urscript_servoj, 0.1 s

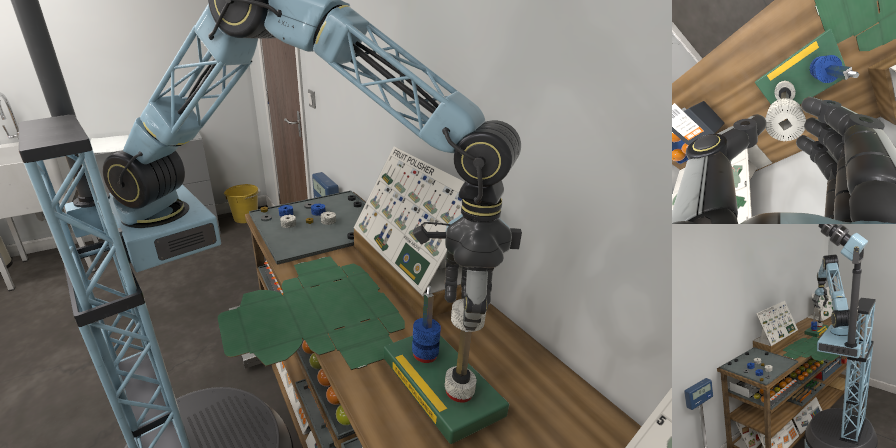R joints 57 41 -7 82 5 57 -109, 429 -676 263, 0 0 -100, 71 70 0, 52, tips 0 -36 176, 30 31 178, 0 39 179, -30 30 177. Torso joints 631. Base. Camera -86 -1053 740, 48 75 -45, 83 -56 -5
servoj([0.9904, 0.7228, -0.1239, 1.4356, 0.0932, 0.9898, -1.9091])
rq_move(168)
set_thumb([0.000, -0.036, 0.176])
set_index([0.030, 0.031, 0.178])
set_middle([0.000, 0.039, 0.179])
set_ring([-0.030, 0.030, 0.177])
set_torso([0.631])
set_base([0.000, 0.000, 0.0000])

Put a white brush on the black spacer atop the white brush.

servoj([0.9975, 0.7353, -0.1168, 1.4439, 0.1009, 0.9674, -1.9158])
rq_move(193)
set_thumb([0.000, -0.027, 0.174])
set_index([0.030, 0.029, 0.177])
set_middle([0.000, 0.029, 0.176])
set_ring([-0.030, 0.028, 0.177])
set_base([0.000, 0.000, 0.0004])
